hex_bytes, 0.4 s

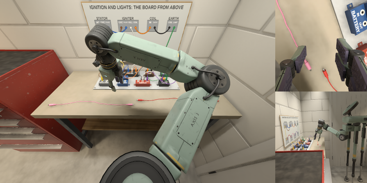R -114 311 389, 0 96 30, 40 -27 88, 50. Base. Head 0 43. Camera 440, 0 68 73, 100 0 0

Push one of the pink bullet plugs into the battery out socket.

62F7548BEA0077B50B95B800800800800800
